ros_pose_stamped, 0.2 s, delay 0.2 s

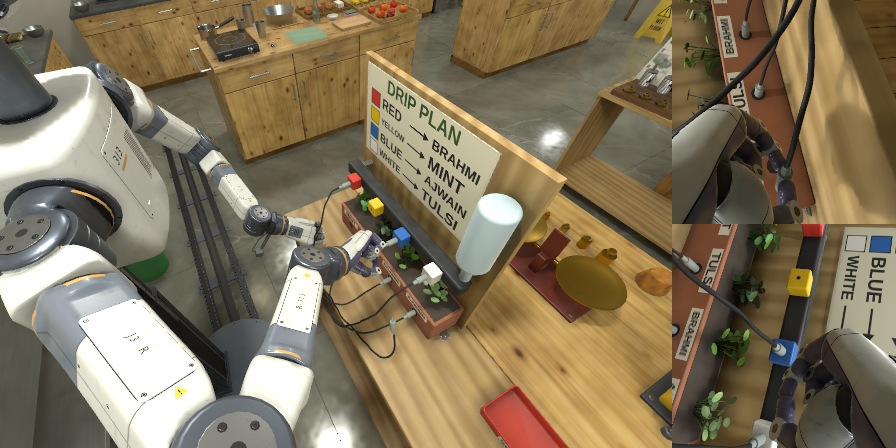R 538 -222 279, 70 -30 -64, 39 92 0, 0, tips 17 40 103, 20 51 104, 7 45 62, -10 43 56, -22 42 50. L 466 88 60, 63 44 -64, -57 82 0, 3, tips 18 -33 107, 18 -58 108, 7 -46 63, -10 -44 55, -22 -42 51. Base. Camera 342 -554 885, 18 61 -77, 94 -34 -5
right_pose: {position: {x: 0.5376, y: -0.2218, z: 0.2786}, orientation: {x: 0.181, y: 0.888, z: -0.087, w: 0.414}}
right_gripper: {position: 0.0000}
right_thumb: {thumb_x: 0.0170, thumb_y: 0.0399, thumb_z: 0.1034}
right_index: {index_x: 0.0202, index_y: 0.0510, index_z: 0.1044}
right_middle: {middle_x: 0.0068, middle_y: 0.0451, middle_z: 0.0623}
right_ring: {ring_x: -0.0098, ring_y: 0.0435, ring_z: 0.0555}
right_little: {little_x: -0.0220, little_y: 0.0423, little_z: 0.0504}
left_pose: {position: {x: 0.4662, y: 0.0879, z: 0.0597}, orientation: {x: -0.268, y: 0.865, z: 0.128, w: 0.405}}
left_gripper: {position: 0.0033}
left_thumb: {thumb_x: 0.0178, thumb_y: -0.0334, thumb_z: 0.1068}
left_index: {index_x: 0.0183, index_y: -0.0577, index_z: 0.1082}
left_middle: {middle_x: 0.0068, middle_y: -0.0456, middle_z: 0.0627}
left_ring: {ring_x: -0.0102, ring_y: -0.0436, ring_z: 0.0555}
left_little: {little_x: -0.0221, little_y: -0.0419, little_z: 0.0508}
base: {forward: 0.0000, left: 0.0000, turn_left: 0.000}

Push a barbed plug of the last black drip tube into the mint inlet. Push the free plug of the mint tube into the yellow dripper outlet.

right_pose: {position: {x: 0.5366, y: -0.1711, z: 0.2765}, orientation: {x: 0.115, y: 0.899, z: -0.055, w: 0.419}}
right_gripper: {position: 0.0006}
right_thumb: {thumb_x: 0.0175, thumb_y: 0.0424, thumb_z: 0.1063}
right_index: {index_x: 0.0192, index_y: 0.0510, index_z: 0.1078}
right_middle: {middle_x: 0.0058, middle_y: 0.0431, middle_z: 0.0743}
right_ring: {ring_x: -0.0098, ring_y: 0.0405, ring_z: 0.0665}
right_little: {little_x: -0.0210, little_y: 0.0393, little_z: 0.0594}
left_pose: {position: {x: 0.4818, y: 0.0856, z: 0.0564}, orientation: {x: -0.213, y: 0.881, z: 0.098, w: 0.410}}
left_gripper: {position: 0.0000}
left_thumb: {thumb_x: 0.0189, thumb_y: -0.0413, thumb_z: 0.1018}
left_index: {index_x: 0.0203, index_y: -0.0497, index_z: 0.1032}
left_middle: {middle_x: 0.0068, middle_y: -0.0452, middle_z: 0.0620}
left_ring: {ring_x: -0.0103, ring_y: -0.0437, ring_z: 0.0552}
left_little: {little_x: -0.0216, little_y: -0.0418, little_z: 0.0505}
